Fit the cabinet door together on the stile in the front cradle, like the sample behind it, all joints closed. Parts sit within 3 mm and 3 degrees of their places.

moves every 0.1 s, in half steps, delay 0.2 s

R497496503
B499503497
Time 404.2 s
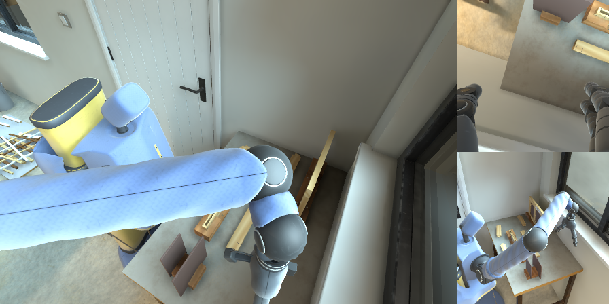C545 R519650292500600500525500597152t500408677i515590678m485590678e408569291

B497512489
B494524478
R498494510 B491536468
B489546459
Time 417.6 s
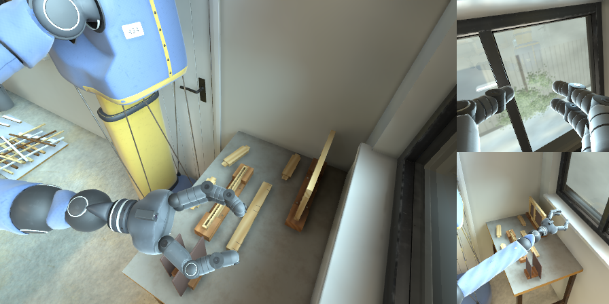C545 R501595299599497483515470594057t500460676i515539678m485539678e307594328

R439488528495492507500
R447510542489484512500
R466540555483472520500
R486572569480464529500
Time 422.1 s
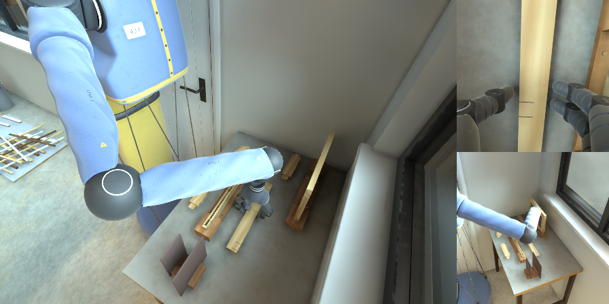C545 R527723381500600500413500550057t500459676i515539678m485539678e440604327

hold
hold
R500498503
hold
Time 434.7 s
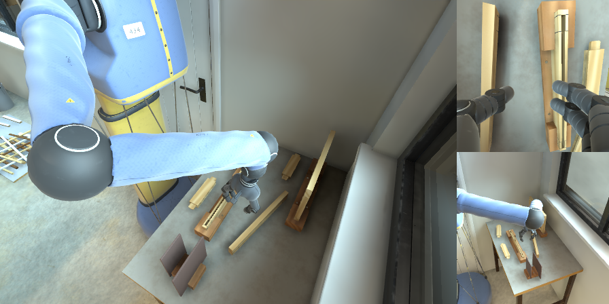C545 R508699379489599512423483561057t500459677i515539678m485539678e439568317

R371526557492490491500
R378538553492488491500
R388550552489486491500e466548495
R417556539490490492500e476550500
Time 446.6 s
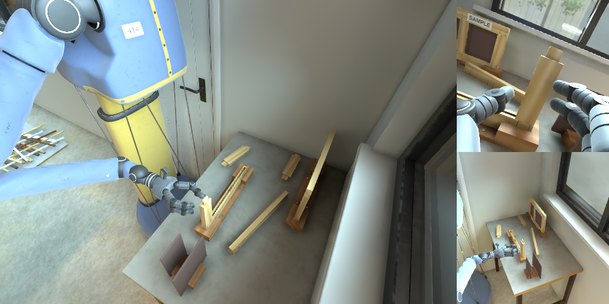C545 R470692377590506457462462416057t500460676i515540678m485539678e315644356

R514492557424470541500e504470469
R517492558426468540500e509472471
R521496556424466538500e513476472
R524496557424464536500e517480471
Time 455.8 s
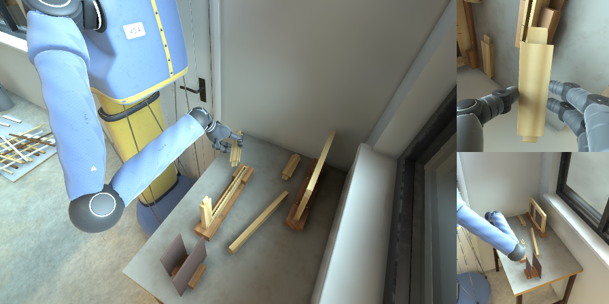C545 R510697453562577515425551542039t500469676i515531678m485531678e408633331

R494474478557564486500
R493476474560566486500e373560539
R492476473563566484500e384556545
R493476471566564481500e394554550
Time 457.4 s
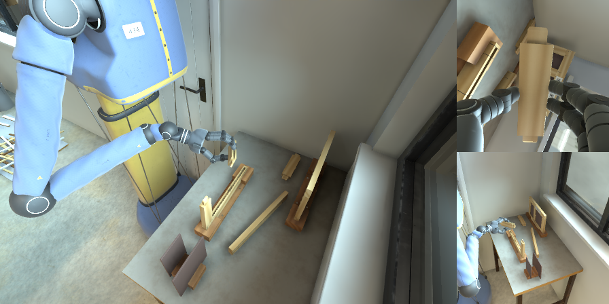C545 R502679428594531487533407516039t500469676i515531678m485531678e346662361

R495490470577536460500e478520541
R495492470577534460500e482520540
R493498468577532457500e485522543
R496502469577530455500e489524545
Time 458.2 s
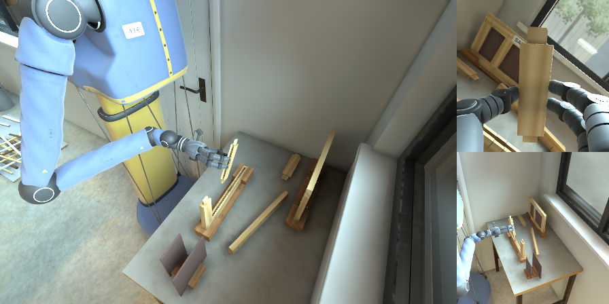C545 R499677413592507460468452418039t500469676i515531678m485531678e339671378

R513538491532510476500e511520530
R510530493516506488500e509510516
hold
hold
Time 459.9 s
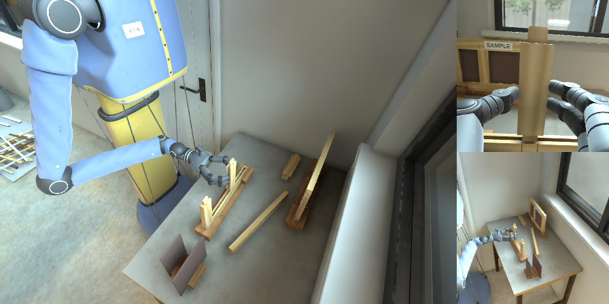C545 R502692408586500449449501414039t500469676i515531678m485531678e342678390

R500502503
R500506503
R500512503
R500514503e503498495
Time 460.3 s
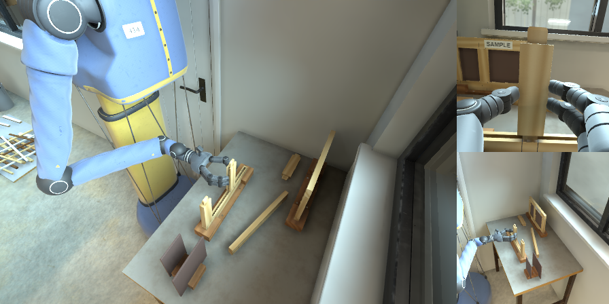C545 R502693408586500449449501414039t500469676i515531678m485531678e342678390

R500514503
R500508503
R500504503
hold
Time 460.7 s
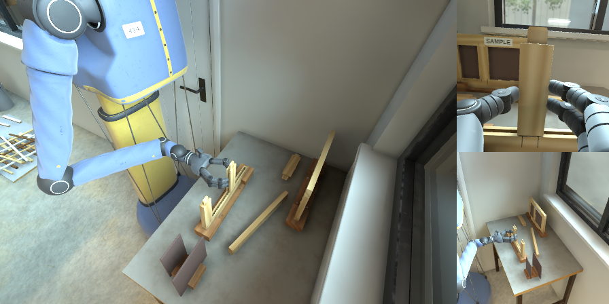C545 R502696408586500449449500414039t500469676i515531678m485531678e342678390

hold
R500498503
hold
hold
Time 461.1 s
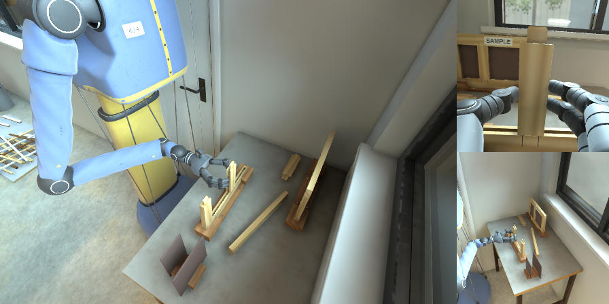C545 R502696408586500449449500414039t500469676i515531678m485531678e342678391

hold
R500498503
hold
hold
Rt500520494
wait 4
Rt500516495i500486496m500486496
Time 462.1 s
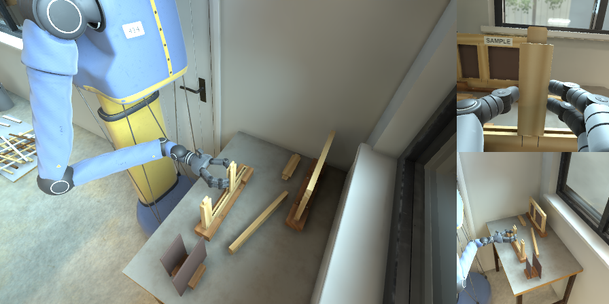C545 R502696408586500449449500414039t500469676i515531678m485531678e342678391

Rt500506499i500495499m500494499
Rt500499500i500501500m500501500
Rt500498500i500502500m500502500
Rt500497500i500503500m500503500
Rt500497500i500504500m500504500
Rt500494500i500506500m500506500
Ri500504500
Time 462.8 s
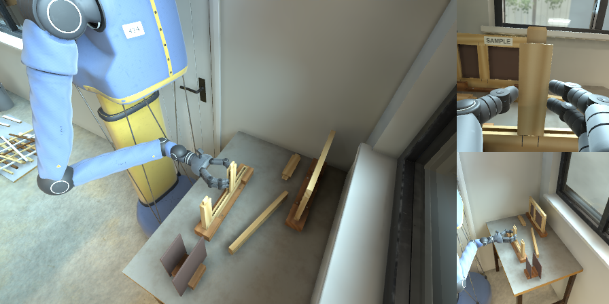C545 R502696408586501449449501414044t500466677i515533678m485533678e342678391

Rm500503500
Ri500501500
hold
hold
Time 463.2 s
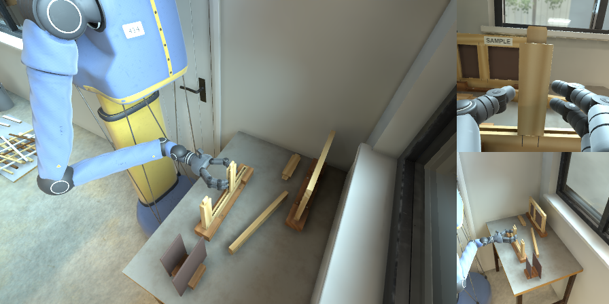C545 R502696408586501449449501414055t500460677i515538678m485538678e342678391

R476488516t500499500i500501500m500501500
R457478533
R456474556498494507500i500501500
R474476569496484514500t500499500e474486486
R505482574492470526500e493474447
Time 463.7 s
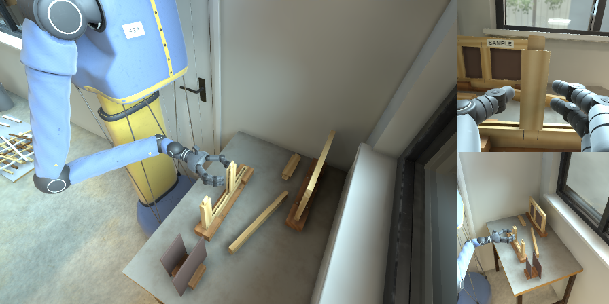C545 R496694412586501449449500414056t500460677i515539678m485539678e339677392

R534490574489456539500e516466416
R561494568489448545500e544464399
R575496562489446548500e561466400
R575498548489454542500e573468410
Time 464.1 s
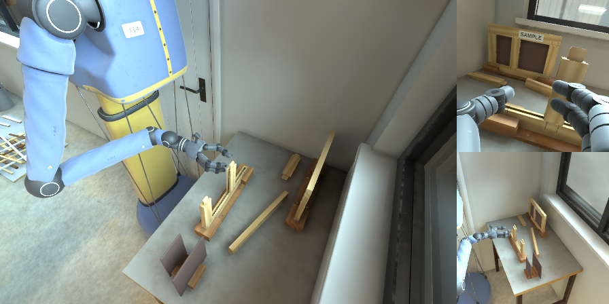C545 R499691428593519470472487405057t500459676i515539678m485539678e337674385

R567500536491462538500
R565500530493466534500
R560500524493472531500
R553502517493476525500
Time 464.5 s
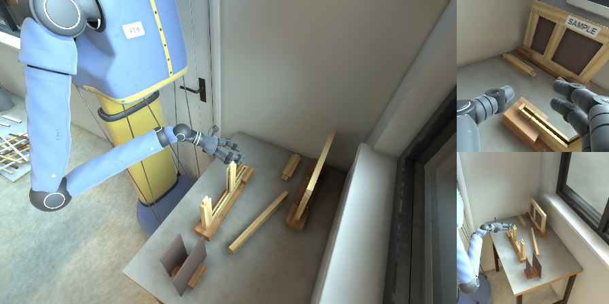C545 R515692438590544495506477403057t500459676i515539678m485539678e352669369

R547502514494480524500
R547502514496482522500e591456440
R547500514495482521500e601454444
R549502513495482521500e616448447
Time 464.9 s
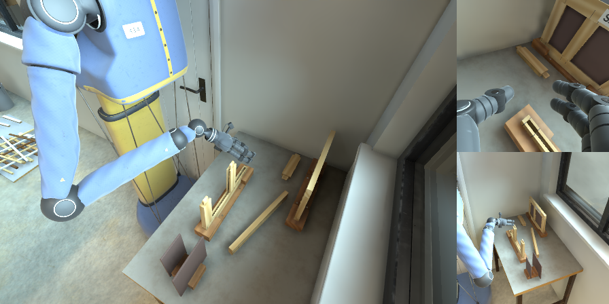C545 R526694442580560507527475407057t500459676i515539678m485539678e375662355

R549504510493484522500e628444454
R552504510494484524500e641442465
R553506509493484525500e647438475
R552506507493484525500e642442491
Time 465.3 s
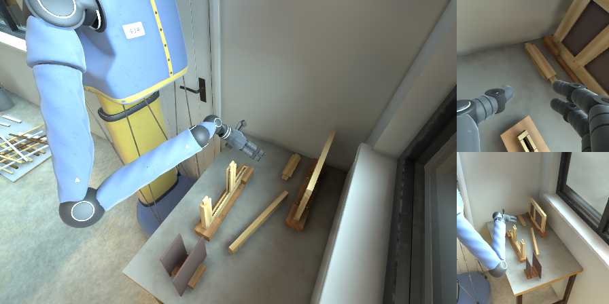C545 R535695444572569511538474411057t500459676i515539678m485539678e393655348

R559506509492484526500e644450511
R574510511488482532500e665450534
R591512512485478537500e684440552
R597516509482478540500e686430567
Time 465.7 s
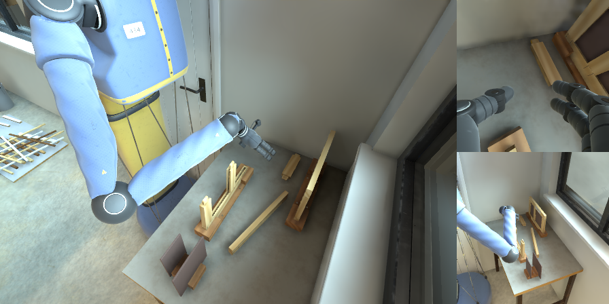C545 R546697446558580515552477418057t500459676i515539678m485539678e420645346

R596520508482478540500e674428577
R593522508481480539500e664426589
R585524507482480537500e654412590
R573528507483482534500e641398588
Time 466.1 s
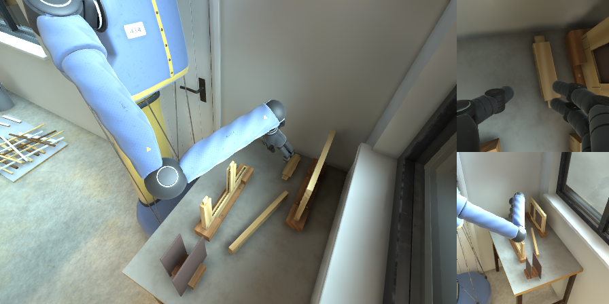C545 R565703447533593513570485430057t500459676i515539678m485539678e456633358

R569532505483482532500e632394596
R555538504484484527500e609408598
R537544502486488521500e583426589
R517534501491492511500e551452559
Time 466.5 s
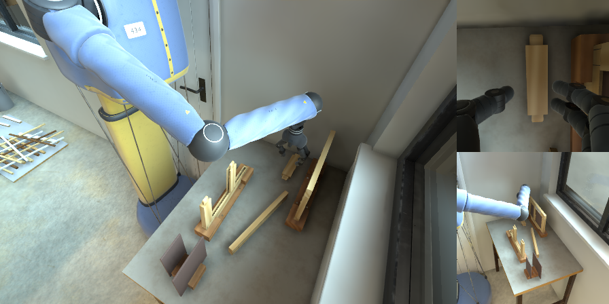C545 R580710448508600505581496442057t500459676i515539678m485539678e485613376

R506514500496496504500
hold
R496498498
hold
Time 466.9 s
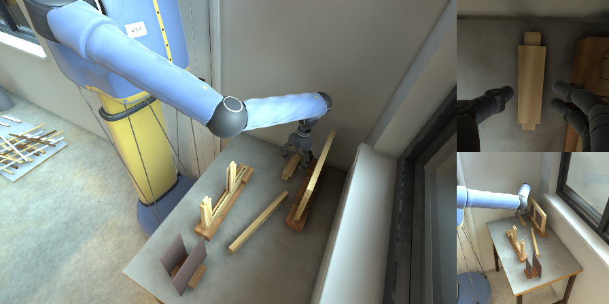C545 R584716448500600500584500446057t500459676i515539678m485539678e497602389

hold
hold
hold
R499500501
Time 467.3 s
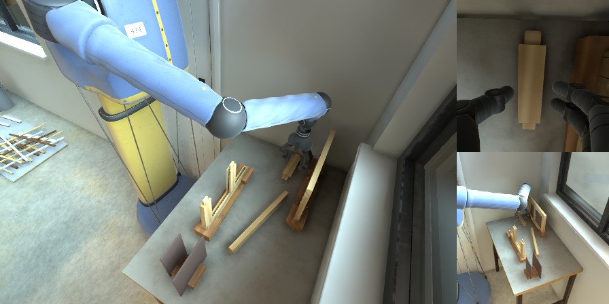C545 R583716447500600500584500446057t500459676i515539678m485539678e497603389

hold
hold
R497498503
R494510505500498500500
R493524507
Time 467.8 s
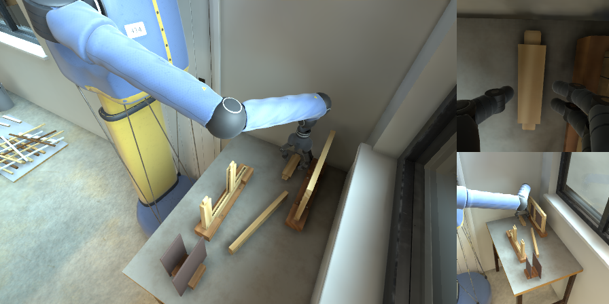C545 R583717447500600500584500446057t500459676i515539678m485539678e497603389

R494532508500498500500
R498528504
R499516501
hold
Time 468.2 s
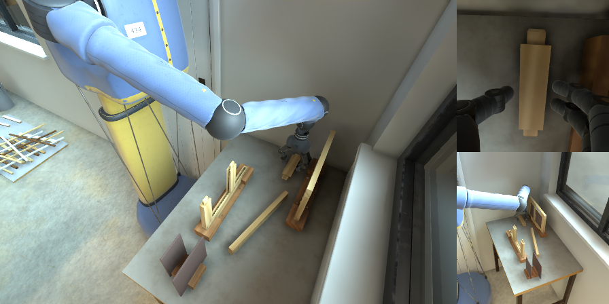C545 R582721448500600500585500447057t500459676i515539678m485539678e497605390

hold
hold
R499498501
Rt500504500i500496500m500496500
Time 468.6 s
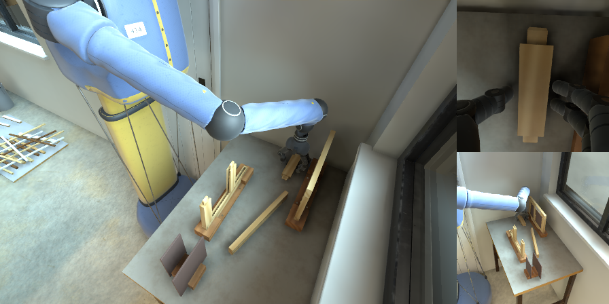C545 R582724448500600500585500448057t500459676i515539678m485539678e496607391

Rt500512500i500488500m500488500
Rt500512500m500488500
Rt500502500i500499500m500498500
Rt500507497i500495498m500495498
Rt500515495i500489497m500489496
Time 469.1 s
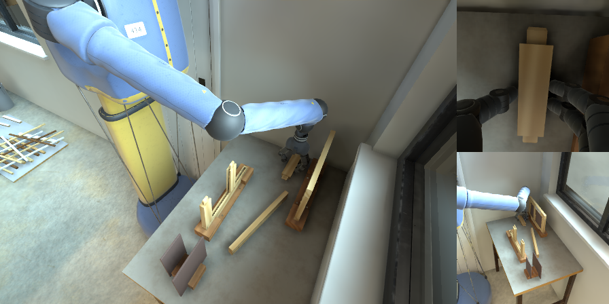C545 R582724448500600500585500448042t500467677i515532678m485532678e496607391

Rt500521493i500484496m500484495
Rt500519494
Rt500520494i500484496m500483496
hold
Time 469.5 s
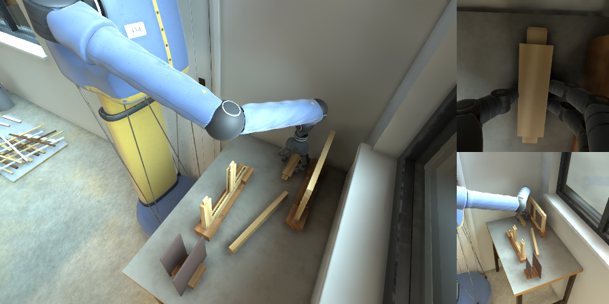C545 R582724448500600500585500448039t500469676i515531678m485530678e496607391

hold
hold
hold
R499496501
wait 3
R494474500503504495500
R489450499506508489500
R476436497511512479500
R460436498514516471500e431508384
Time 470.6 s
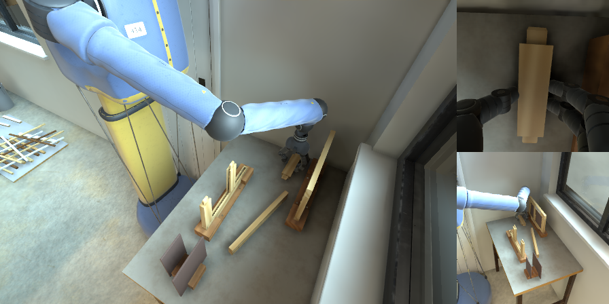C545 R582722448501600501585499447039t500469676i515530678m485530678e495607388

R451436496517520468500
R444434497519520467500
R438434497519522464500
R432436496519524461500
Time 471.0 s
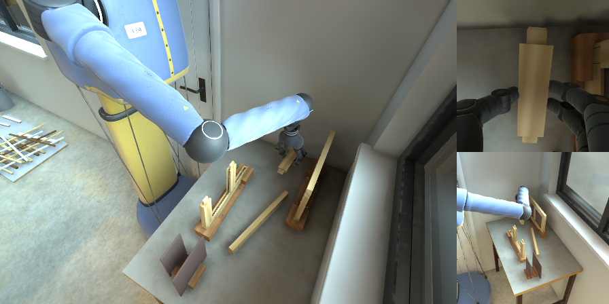C545 R576709448521598508577489437039t500469676i515530678m485530678e482607366

R425436497519526459500e362546403
R421438496521526457500e352548413
R429450496518524463500
R445464496513520470500
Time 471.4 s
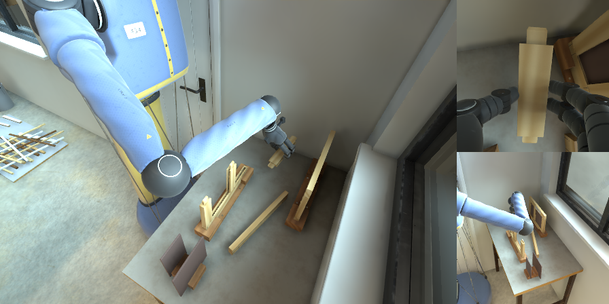C545 R563695447548587514560479423039t500469676i515530678m485530678e457615345

R453472499510518472500e383556471
R455472498510516472500e371570485
R459476499508516474500e381568494
R463482498507516478500e402556502
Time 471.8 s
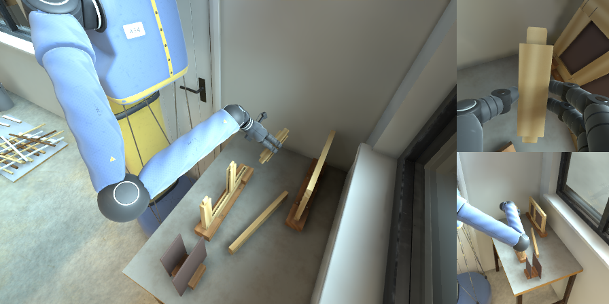C545 R551686446569572512542475413039t500469676i515530678m485530678e433625336

R469486498505514479500e422546509
R472488498504514480500e431546513
R472488496504514480500e441550524
R470488497504514480500e443556532
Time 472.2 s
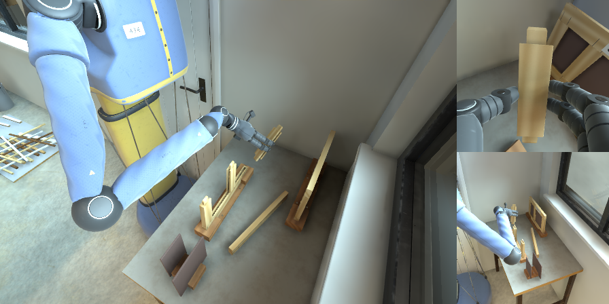C545 R543681445579560508528475407039t500469676i515530678m485530678e413637337

R469490496504516480500e444568548
R466490495504520478500e437586570
R465494494504522475500e429596588
R465496494503524476500e433588590
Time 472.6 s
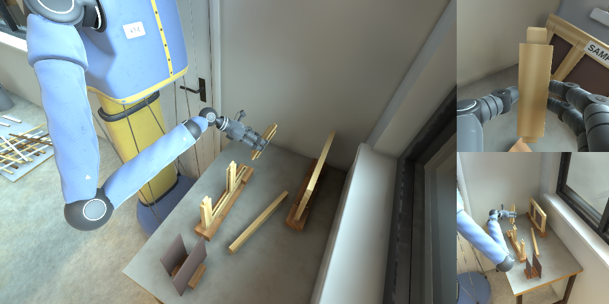C545 R537678444586550502516476404039t500469676i515530678m485530678e402648343

R465496494503524476500e443574583
R462496494504528472500e446568589
R455502492506538465500e443574607
R447508489508544461500e443576622
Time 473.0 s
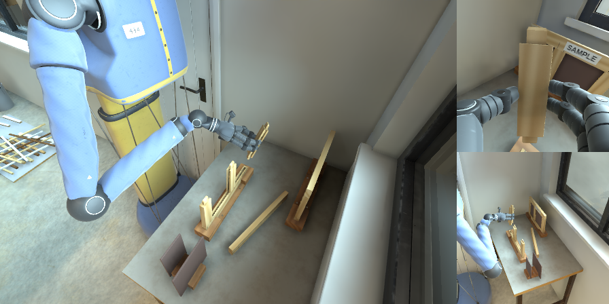C545 R530676442593537491499479402039t500469676i515530678m485530678e389664358

R451518487508548458500e455570626
R461530487508550458500e469564633
R479538489505540466500e472550619
R497546494503524479500e468536593
